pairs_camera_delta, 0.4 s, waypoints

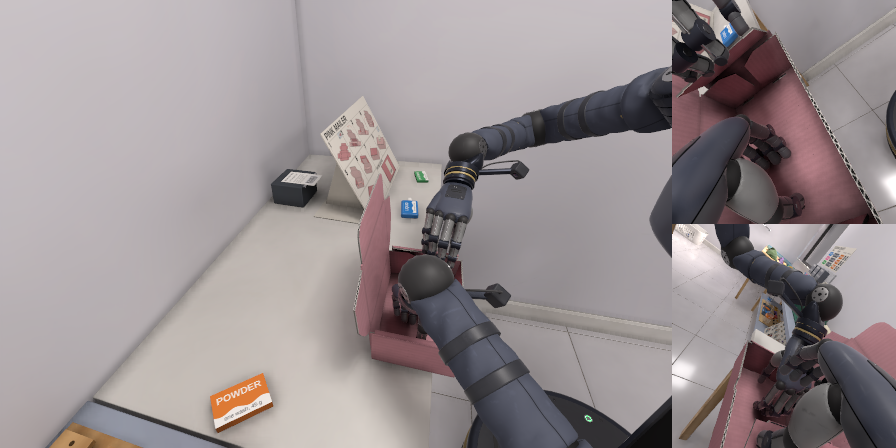R 220 59 623, -10 96 27, -43 20 -88, 67, tips 16 5 124, 21 87 125, 4 87 125, -12 86 122, -27 87 109. L 159 204 618, 1 89 46, -18 46 -87, 42, tips 15 -19 124, 21 -75 125, 4 -76 125, -12 -76 121, -28 -77 109. Base. Camera 543, -4 -83 -56

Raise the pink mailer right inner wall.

R: position x=-1 y=-64 z=+41 rotation rx=-0.2 ry=+0.0 rz=+0.0 grip=-1 thumb thumb_x=-1 thumb_y=+1 thumb_z=+0 index index_x=+0 index_y=+0 index_z=+0 middle middle_x=+0 middle_y=+0 middle_z=+0 ring ring_x=+0 ring_y=+0 ring_z=+0 little little_x=+0 little_y=+0 little_z=+0 | L: position x=+0 y=+9 z=+5 rotation rx=-1.1 ry=+0.1 rz=+0.1 grip=+8 thumb thumb_x=+0 thumb_y=+0 thumb_z=+0 index index_x=+0 index_y=-15 index_z=+1 middle middle_x=+0 middle_y=-1 middle_z=+1 ring ring_x=+0 ring_y=+0 ring_z=+0 little little_x=+0 little_y=+1 little_z=+0 | base forward=+0 left=+0 turn_left=+0.0
